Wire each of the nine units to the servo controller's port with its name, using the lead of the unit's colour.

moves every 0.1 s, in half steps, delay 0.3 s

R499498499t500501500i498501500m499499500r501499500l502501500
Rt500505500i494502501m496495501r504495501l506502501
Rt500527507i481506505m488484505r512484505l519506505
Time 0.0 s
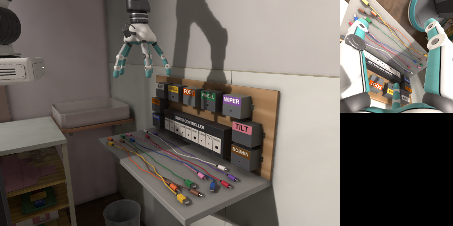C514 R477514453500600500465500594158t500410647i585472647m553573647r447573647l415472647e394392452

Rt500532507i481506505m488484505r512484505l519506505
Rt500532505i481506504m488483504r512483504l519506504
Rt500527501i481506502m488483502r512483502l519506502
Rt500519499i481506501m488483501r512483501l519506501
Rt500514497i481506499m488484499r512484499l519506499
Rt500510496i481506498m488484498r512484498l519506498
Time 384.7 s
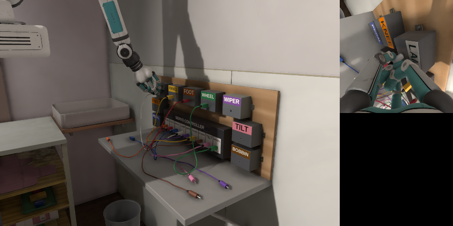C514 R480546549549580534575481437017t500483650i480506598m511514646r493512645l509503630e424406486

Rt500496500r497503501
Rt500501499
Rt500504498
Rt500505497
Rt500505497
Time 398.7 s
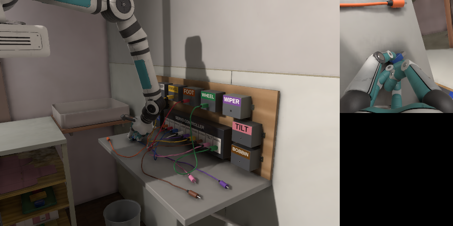C514 R454600532452574547568498573013t500485649i480506598m510513647r494511645l509503629e454459478

R499488499
hold
hold
R499498496
hold
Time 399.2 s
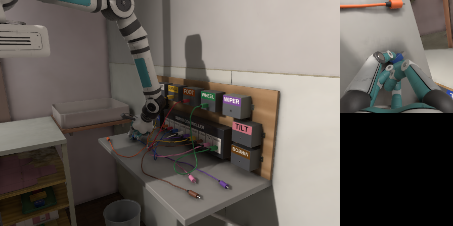C514 R454598533452574547568498573013t500485649i480506598m510513646r494511646l509503629e454457478

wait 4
R499496499e500500500
Re501502501
hold
R500496497
Re499500499
Re499504499
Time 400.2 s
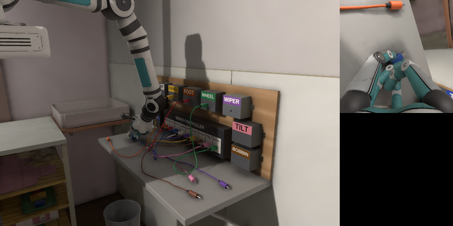C514 R454598532452574547568498573013t500485649i480506598m510513646r494511646l509503629e454457478

Re499502499
Re497502500
Re497504497
Re496506498
Re496504496
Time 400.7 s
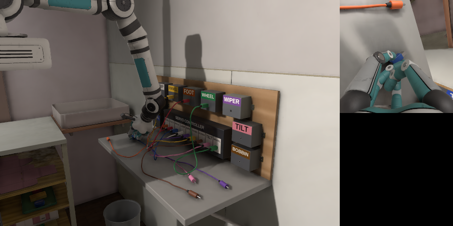C514 R454598532452574547568498573013t500485649i480506598m510513646r494511646l509503629e454457478

Re496504496
Re496506496
Re495506494
Re493508495
Re492508494
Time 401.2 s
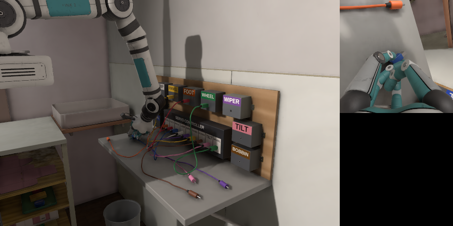C514 R454598532452574547568498573013t500485649i480506598m510513646r494511646l509503629e452458477

Re492508494
Re495508494
Re496506496
R500500497
Re499508499
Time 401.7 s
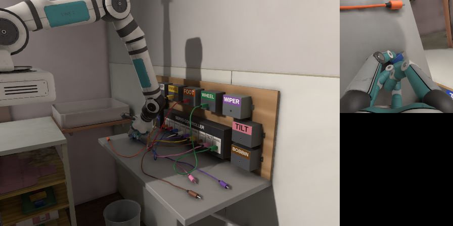C514 R454598532452574547568498573013t500485649i480506598m510513646r494511646l509503629e450459475

hold
hold
hold
hold
R499496499
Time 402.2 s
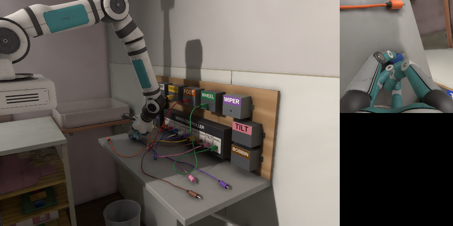C514 R454598532452574547568498573013t500485649i480506598m510513646r494511646l509503629e450459475

R501480501500504497500
R504464504498508491500
R503462503497514481500
R498468504495520474500
R498472504496524471500
R500472506496524471500
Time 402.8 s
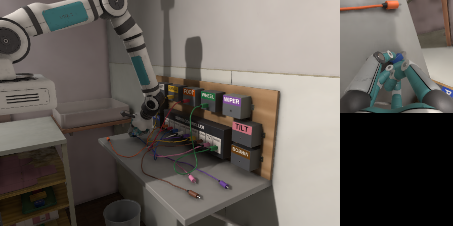C514 R455593533458577548571495570013t500485649i480506598m510513646r494511646l509503629e446452474

R500472506494524470500
R498472507496522471500
R497478506495520477500
R497482506495516480500
R498484507497514481500
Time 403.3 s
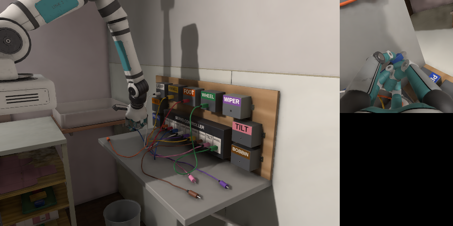C514 R456586536490586549581478554013t500485649i480506598m510513646r494511646l509503629e433437475

R498486507498514483500
R500488506498512486500
R500490506498510489500
R500490508499510487500
R500490506499510487500
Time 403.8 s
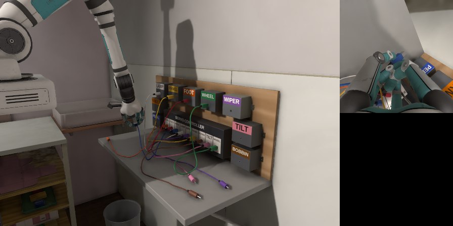C514 R456582538512588546583465544013t500485649i480506598m510513646r494511646l509503629e425433477

R498490507499510487500
R498492507498512486500
R498494507496512487500
R498492507498510489500
R500492508498510486500
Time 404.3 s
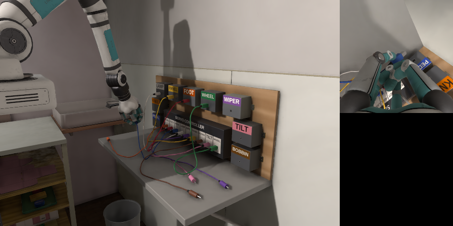C514 R456580540526586543582457537013t500485649i480506598m510513646r494511646l509503629e419432480

R498494513498514483500
R495496515497516481500
R495498518497518479500
R498500521495522474500
R499502525496524471500
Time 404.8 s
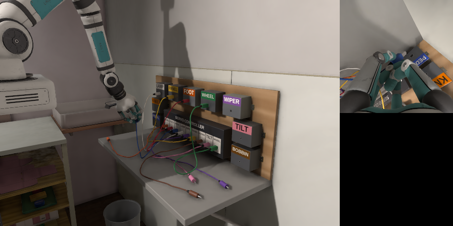C514 R456579544542583536580447529013t500485649i480506598m510513646r494511646l509503629e412433485

R500506524494524470500
R502508523494524470500
R506512522494524470500
R510514520496524471500
R512514519496524471500
